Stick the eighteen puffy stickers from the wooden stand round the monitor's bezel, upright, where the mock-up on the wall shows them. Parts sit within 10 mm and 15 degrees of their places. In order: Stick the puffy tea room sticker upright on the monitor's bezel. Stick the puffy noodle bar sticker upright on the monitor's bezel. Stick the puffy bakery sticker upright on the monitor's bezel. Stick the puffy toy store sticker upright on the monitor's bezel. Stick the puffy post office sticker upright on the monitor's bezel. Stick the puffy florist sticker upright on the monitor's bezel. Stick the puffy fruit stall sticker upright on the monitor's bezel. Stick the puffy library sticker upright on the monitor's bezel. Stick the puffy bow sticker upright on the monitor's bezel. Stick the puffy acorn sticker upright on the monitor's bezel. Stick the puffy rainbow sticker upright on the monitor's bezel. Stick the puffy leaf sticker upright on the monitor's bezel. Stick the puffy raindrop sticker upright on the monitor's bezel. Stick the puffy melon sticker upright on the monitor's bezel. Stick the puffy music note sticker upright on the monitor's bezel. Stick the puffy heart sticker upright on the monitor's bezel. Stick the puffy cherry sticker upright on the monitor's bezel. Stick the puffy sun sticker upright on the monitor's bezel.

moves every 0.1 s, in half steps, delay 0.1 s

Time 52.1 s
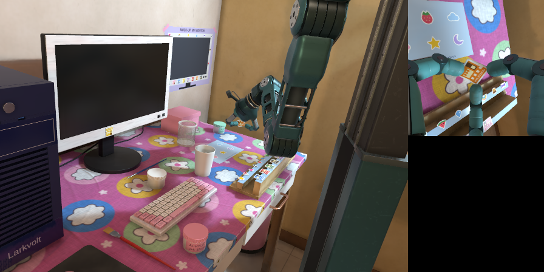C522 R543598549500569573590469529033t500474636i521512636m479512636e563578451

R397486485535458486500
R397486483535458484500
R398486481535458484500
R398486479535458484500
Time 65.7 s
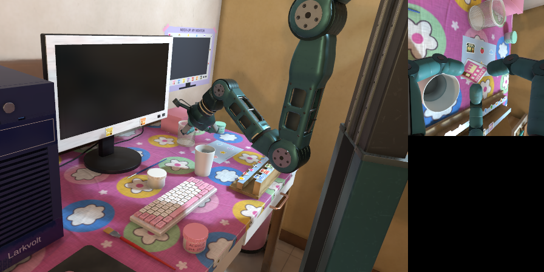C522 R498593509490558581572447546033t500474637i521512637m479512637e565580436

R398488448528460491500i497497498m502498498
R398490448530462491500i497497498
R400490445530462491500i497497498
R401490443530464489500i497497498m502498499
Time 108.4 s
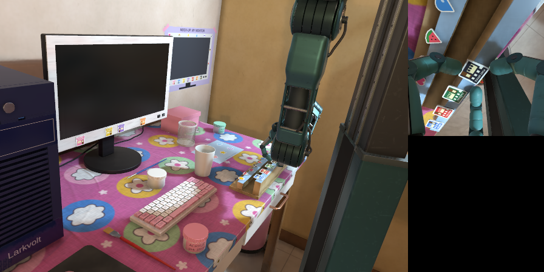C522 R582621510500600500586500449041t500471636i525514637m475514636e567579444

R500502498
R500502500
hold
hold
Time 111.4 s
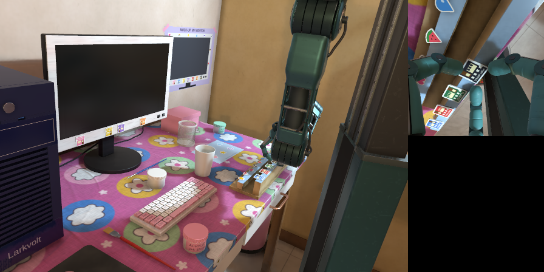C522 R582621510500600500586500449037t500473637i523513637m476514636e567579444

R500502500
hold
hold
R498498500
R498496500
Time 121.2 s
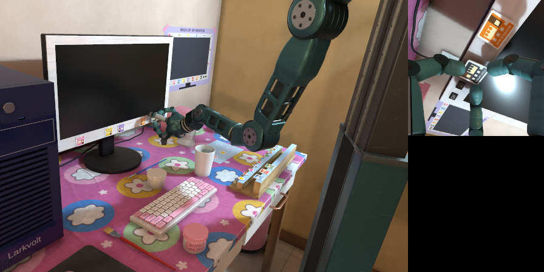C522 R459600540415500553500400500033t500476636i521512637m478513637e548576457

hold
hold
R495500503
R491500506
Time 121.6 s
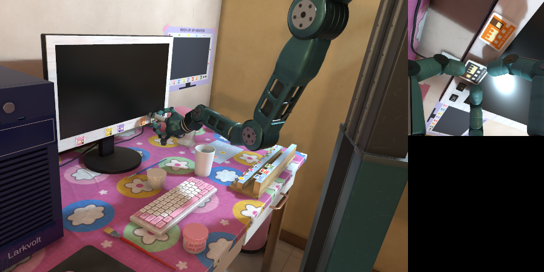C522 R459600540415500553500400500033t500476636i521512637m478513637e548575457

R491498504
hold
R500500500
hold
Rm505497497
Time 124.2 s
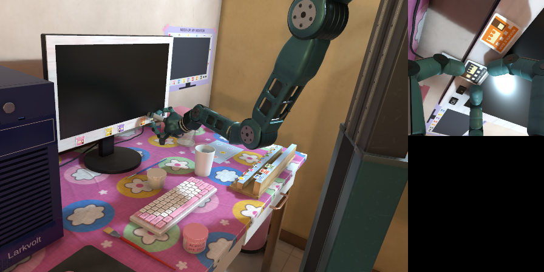C522 R458600541415500553500400500035t500474637i522513637m477513636e547575458

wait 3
R498498500
R498498502
hold
hold
R498502500
R498504500
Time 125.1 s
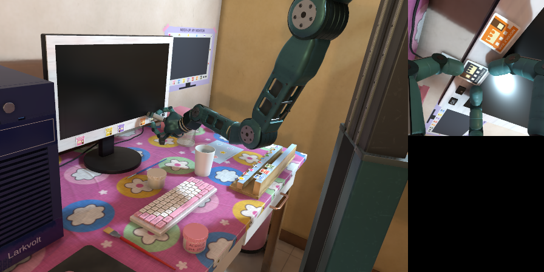C522 R457600541415500553500400500036t500474637i523513636m477513636e547575458

R498504500500498500500i501501501
hold
R500500502500500500500
hold
Rt500497500i503502501m498501501
R502500498i504502501
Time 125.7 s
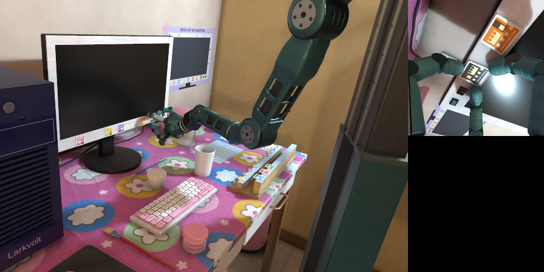C522 R457600541415499553500400500037t500473637i523513636m477513636e547575459

R509498496500502502500t500498500m497502501
R523486488493508507500i502501500m498501500
R540472483484514511500i499500500
R556462484472524517500i499499499m500500499
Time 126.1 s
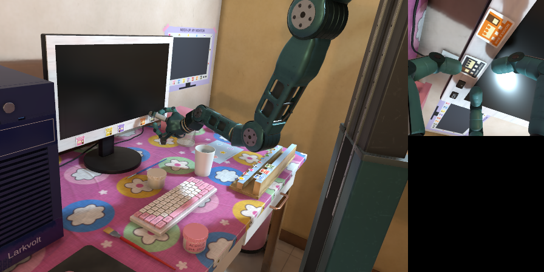C522 R462597539418499557505400506043t500471637i526515637m474515637e551577454

R567458488463530522500
R575462492459534525500
R578470494456536526500
R583484491454536526500
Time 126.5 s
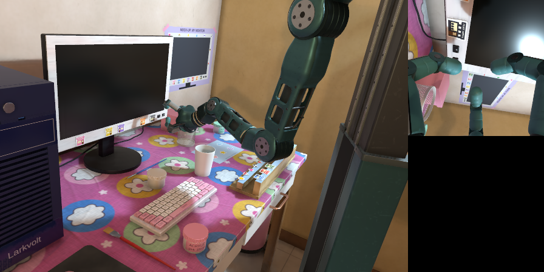C522 R479589537434506575527409531042t500471637i525515636m475515636e558579445

R588494486454536526500
R591504480457536525500
R592510476458538521500
R592514476458538521500
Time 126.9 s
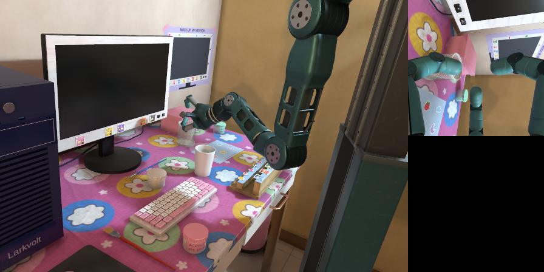C522 R499590533454524586552430548042t500471637i525515636m475515636e565580435

R590514476458538521500
R588514474458540519500
R587514471458542519500
R587516471458542519500
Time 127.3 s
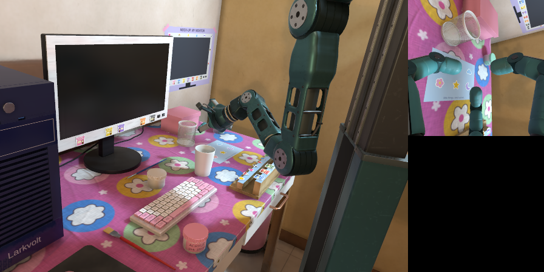C522 R519594527475547585576455547042t500471637i525515636m475515636e567579427

R587516469458542517500
R583516469460544517500
R582518466460546517500
R580518466461546515500
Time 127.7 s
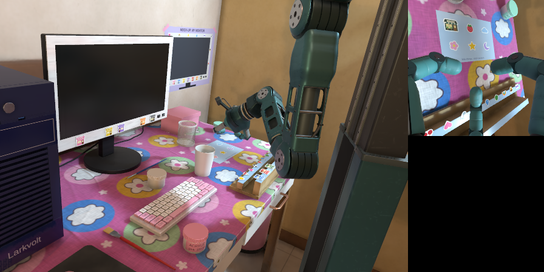C522 R538598519493569572593479530042t500471637i525515636m475515636e565578422

R578516464459546515500
R576516461459546515500
R574518461461548515500
R574520463461548513500
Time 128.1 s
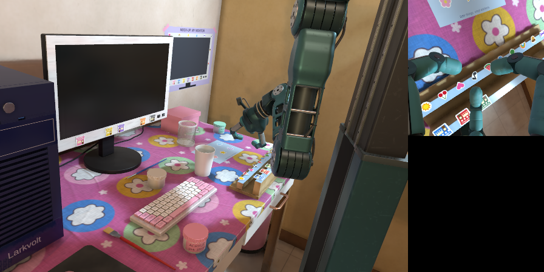C522 R555602510504588548600496499042t500471637i525515636m475515636e562578423

R572522465459548513500
R565526465459546513500
R556532470463542513500
R541540477467536512500
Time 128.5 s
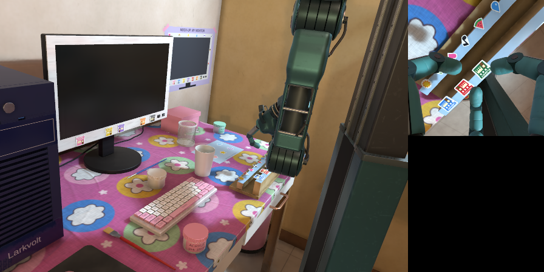C522 R570609502505598518594501466042t500471637i525515636m475515636e561579429

R527546487472530509500
R516546493479522506500
R509538498485516505500
R502522498
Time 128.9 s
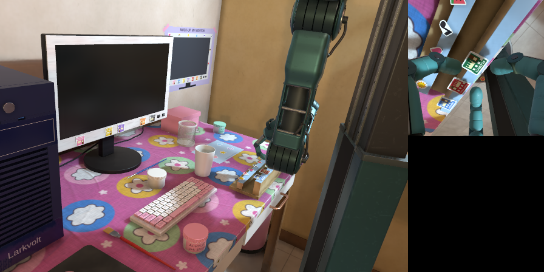C522 R574618499501600501586500450042t500471637i525515636m475515636e562579433

hold
R500500500500500500500
hold
hold
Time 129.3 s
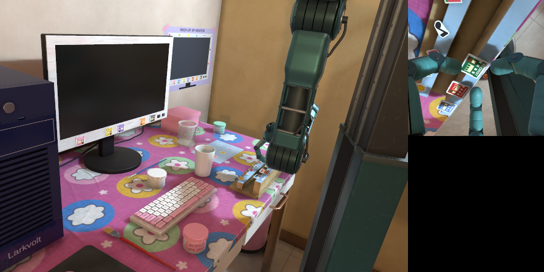C522 R574619499500600500586500449042t500471637i525515636m475515636e562579433

R500508502
R500516502
R500516500
R500512500
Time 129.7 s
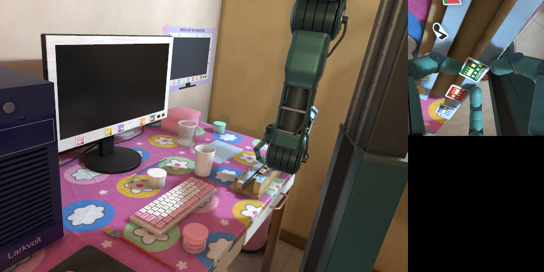C522 R574621499500600500586500449042t500471637i525515636m475515636e562579432

hold
hold
hold
R500496500
R500494500i500500501m500500501
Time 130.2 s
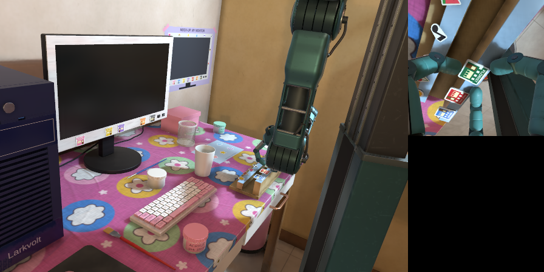C522 R574622499500600500586500449042t500471637i525515636m475515636e562579432

R500496500
R500502500
hold
hold
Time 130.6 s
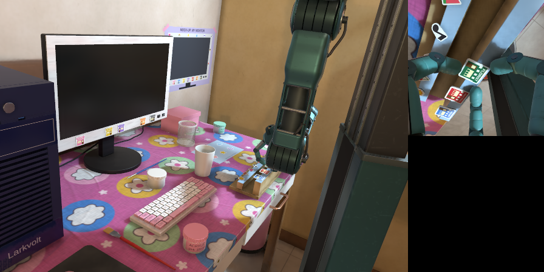C522 R574622499500600500586500449042t500471637i525515637m474515637e562579432

hold
Rt500505500i495497500m505497500
hold
Rt500504500i495497500m505497500
Rt500499500i495497500m505497500
Ri499499499m501499499
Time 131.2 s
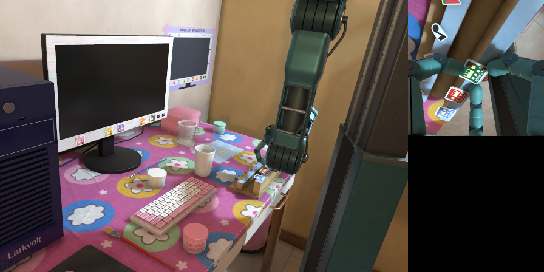C522 R574622499500600500586500449033t500474637i521512638m479512638e562579432

Rt500501498i496498497m503498497
Rt500501499
Ri497498498m503498498
hold
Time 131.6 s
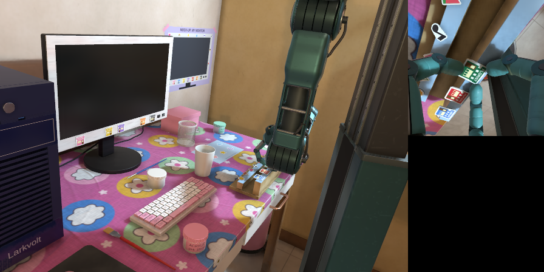C522 R574622499500600500586500449033t500473636i521512637m479512636e562579432

hold
R500496500
R498490500502498500500
R492470501505492495500
R480452498510484488500
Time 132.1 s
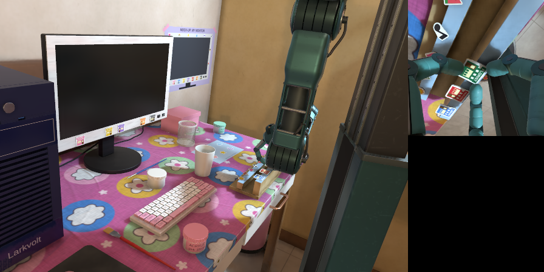C522 R573619499502600501587499451033t500473636i521512637m479512636e562579432

R455444500517472483500
R431446499520462479500
R409456495522456480500
R399468494523454484500
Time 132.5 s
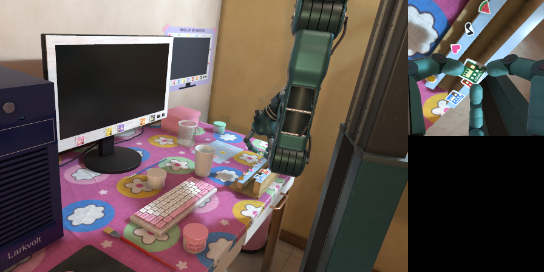C522 R560607499514597518596491475033t500473636i521512637m479512636e563579426

R394476492525452488500
R392480490526452491500
R390482488526452491500
R392482488526452491500
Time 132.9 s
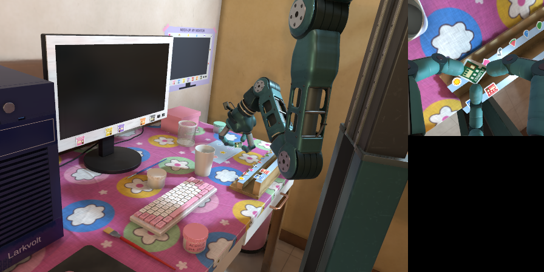C522 R536602498513590541598483508033t500473636i521512637m479512636e570578422

R390484488528454493500
R389486483528454493500
R390486480530456493500
R391484476532456494500
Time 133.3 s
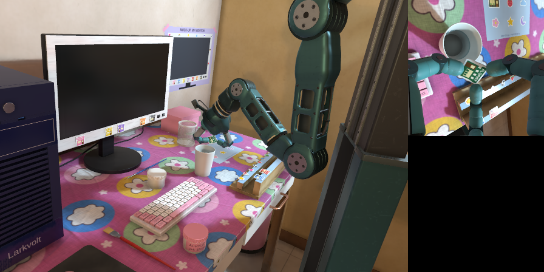C522 R512598495501578562589472535033t500473636i521512637m479512636e573579429

R392486470532456492500
R392486468532458492500
R392488466532460492500
R395490462534462492500
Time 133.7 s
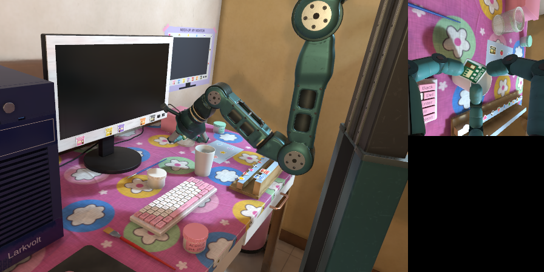C522 R488595489484561577573455551033t500473636i521512637m479512636e568579436

R396488458534462492500
R396488456534462492500m502498499
R396488456536464492500
R397488454536464492500
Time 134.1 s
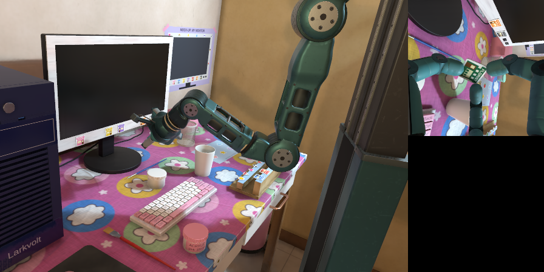C522 R465592480465541584555436554033t500473636i521512637m479512637e557579437

R399490453536466490500
R401492451537466489500
R402496449539466489500
R404500450541466489500
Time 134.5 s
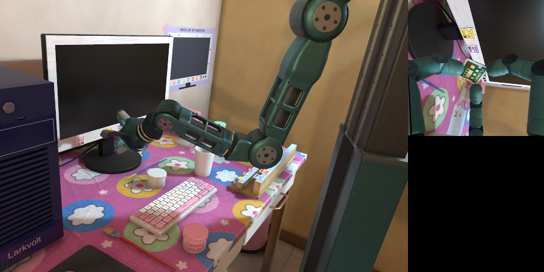C522 R442589469446520582536418544033t500473636i521512637m479512637e544577435

R408508448541464485500
R413516451542464483500
R419522456540466483500t500502498
R425528466537468485500
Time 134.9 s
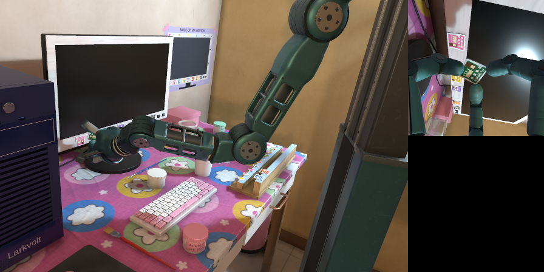C522 R422592458428503569517404522033t500474636i521512637m479512637e532573432

R435532480532472483500
R446532494525478484500
R457526504521482488500
R468522510514486488500
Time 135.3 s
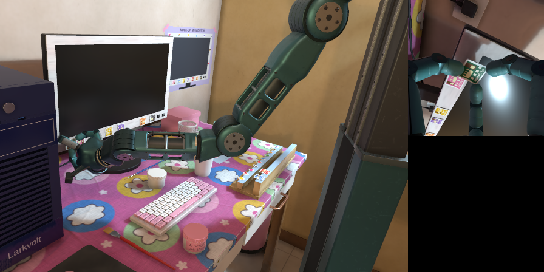C522 R409598456417498555504400503033t500473636i521512637m479512637e522569432

R484512507
R495504503
R502502500500500500500
R502500500
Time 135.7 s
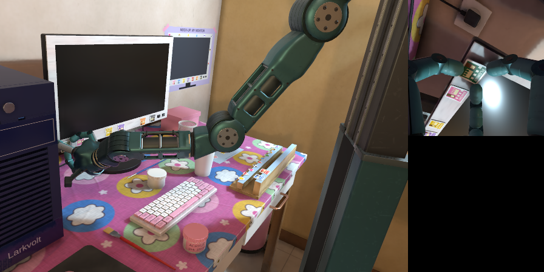C522 R407600456415499553501400500033t500473636i521512637m479512637e520567432

hold
R498500502
R495500505
R493500507
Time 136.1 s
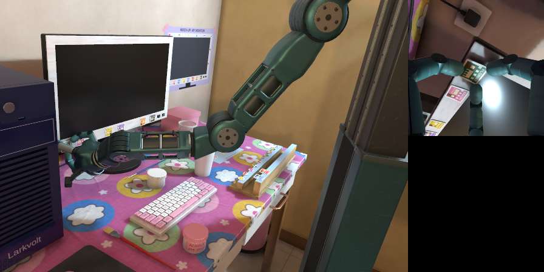C522 R407600457415499553501400500033t500473636i521512637m479512637e520567433

R495500505
hold
hold
hold
Rt500504499i495496497m504496498
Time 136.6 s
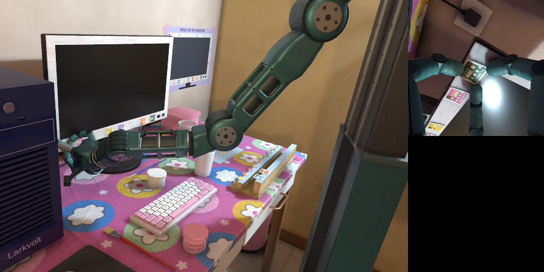C522 R406600458415499553501400500033t500473636i521512637m479512637e519567433

R498500500t500506497i492495495m507495496
R496500501i492495495m507495496
R495500503i492495495m507495496
Rt500506497i492495495m507494496
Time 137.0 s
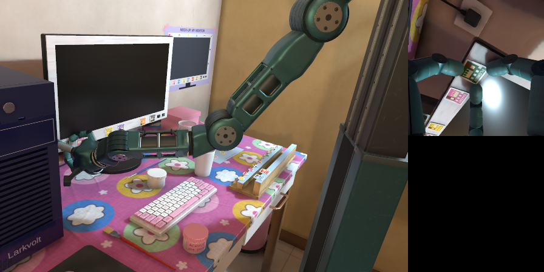C522 R406600458415499553501400500033t500474636i521512637m479512637e519567433

Ri492495495m507494496
R495500503
hold
R498502500
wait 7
Rm507495496
R498500502t500503499i496497498m503497498
R495500503t500499500i500500501m500500501
Ri501501500m499501500
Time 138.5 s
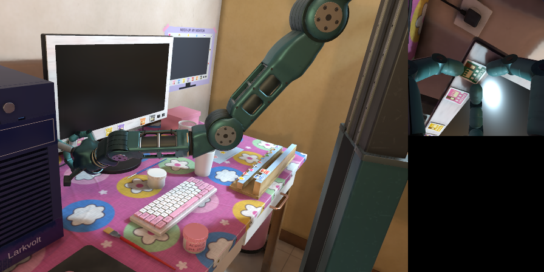C522 R406600458415499553501400500033t500473636i521512637m479512637e519567433

R495500503t500498500i502501500m498501500
Rt500499500
hold
Rt500501500
Ri502501501
hold
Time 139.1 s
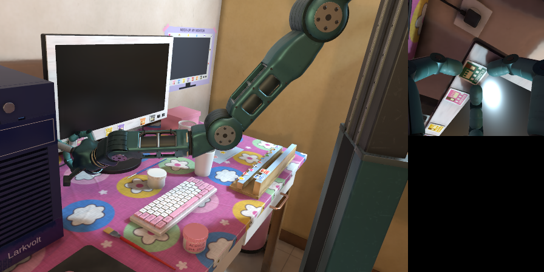C522 R406600458415499553501400500035t500473636i522513636m478513636e518566433

Rm498501502
R500500502
Ri502501502
Rm498501502
Rm498501502
R498498502
R500498500t500498500i503502501m496502501
R502498498
R516492493495504503500m496502501
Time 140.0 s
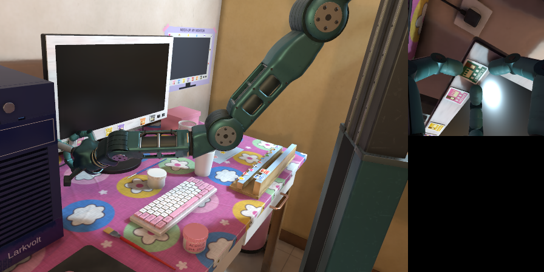C522 R406600458415499553501400500040t500472636i524514637m475514637e519567433

R533480488488510508500i501501500m498501500
R552470493477518512500i500500499m500500499
R566462504466526516500m501499499
R576464518460532519500
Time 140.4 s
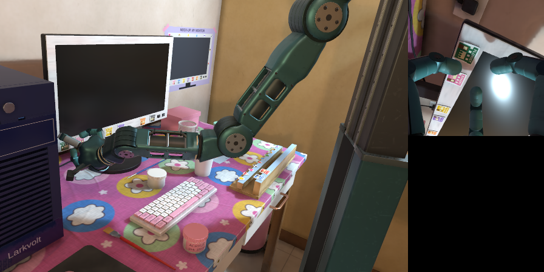C522 R417594457422502563510402515042t500471636i525514637m474515637e528572432

R579472533458536517500
R584480542457536514500t500501501
R587488547457536514500
R591496547457534512500
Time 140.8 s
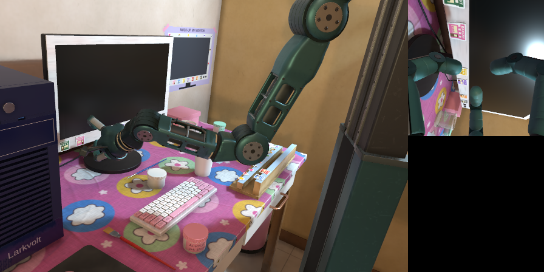C522 R435590465440518578528413541041t500472637i525514637m475515637e540576434

R593502548459534513500
R595506546459534511500
R597510545462534509500
R597514545462534507500
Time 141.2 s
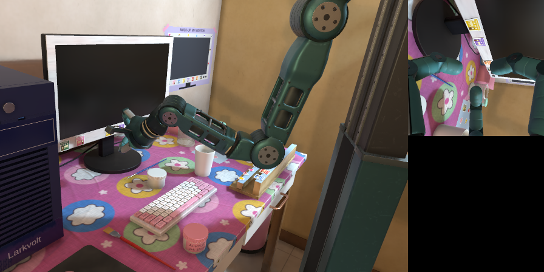C522 R457591475458539582547432556041t500472637i525514637m475515637e552579437

R598514543462536507500
R600514541464538508500
R601514537464536508500
R601514535464538508500
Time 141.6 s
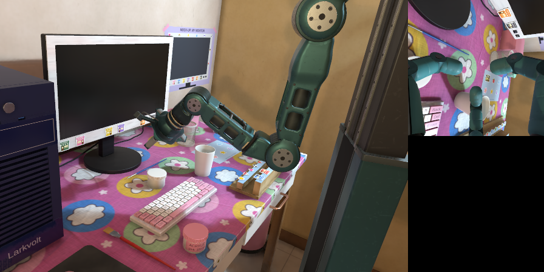C522 R479595484476560576566452558041t500472637i525514637m475515637e563580437

R602514533464540506500
R602514531466540506500
R603514527468540506500
R603516523468542506500
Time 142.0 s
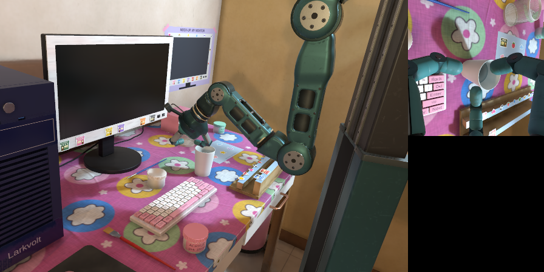C522 R503599490493578562584470546041t500472637i525514637m475515637e572579432

R602516519468544506500
R603516515468544506500
R604516511470544507500
R604516507472546507500
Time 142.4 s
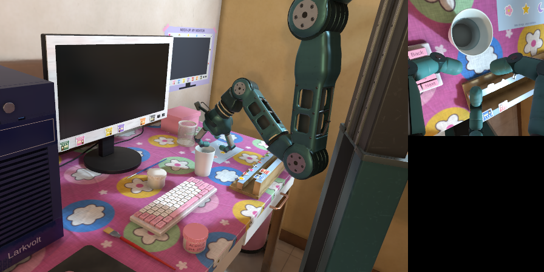C522 R526603492505591541596484522041t500472637i525514637m475515637e573578424

R605516505474548507500
R606512501476550508500
R605512495477552506500
R599516492479550506500
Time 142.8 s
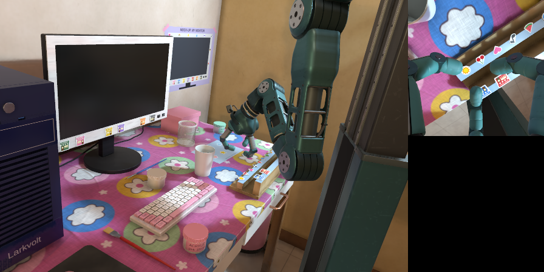C522 R548606491510597520599492487041t500472637i525514637m475515637e566578419

R592522489480548509500
R573530489482542511500
R553542489486536512500
R534546492490528510500
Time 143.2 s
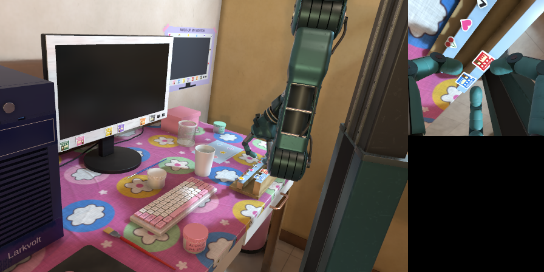C522 R564613488505600504590498458041t500472637i525514637m475514637e558578420

R519542495492520509500
R511528498495512505500
hold
hold
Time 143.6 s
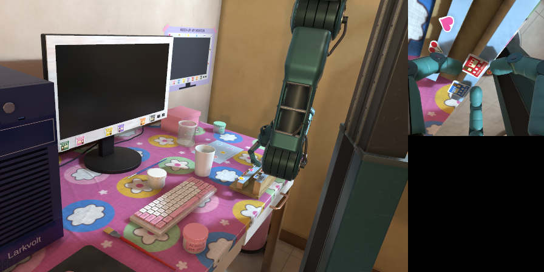C522 R567619487500600500586500448041t500472637i525514637m475515637e556578420

R500500500
hold
R500506500
R500516500
R500518500
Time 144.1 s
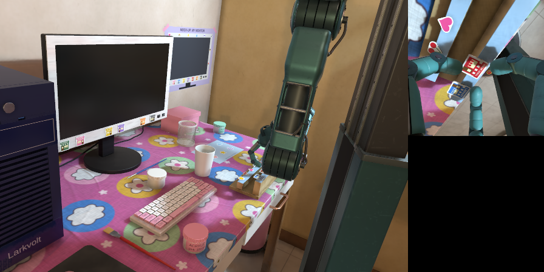C522 R567620488500600500586500449041t500472637i525514637m475515637e556577420

R502512500
R502506500
R500502500
hold
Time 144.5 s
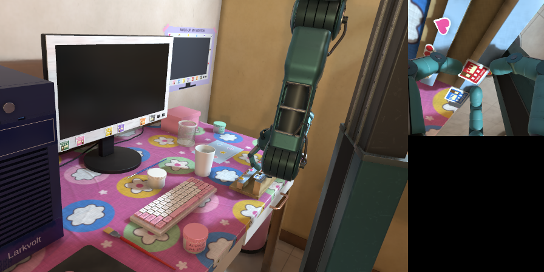C522 R567622487500600500586500449040t500472637i525514636m475514636e556577419

hold
R500498500
R500494502
R500496502
R500502500
hold
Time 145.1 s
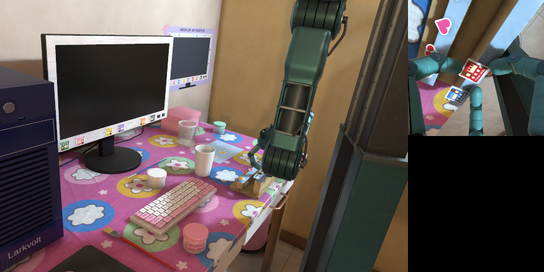C522 R567621488500600500586500449041t500472637i525514637m475514637e556577419

hold
hold
Rt500505500i496497500m505497500
hold
Ri496497500
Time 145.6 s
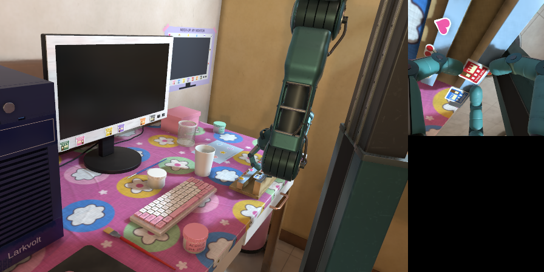C522 R567622488500600500586500449034t500475637i522513637m478513637e556577419

Rt500498500i496497500m505497500
Rt500500499i498499499m502499499
Ri497498498m503498498
Rt500502498
Rt500502499
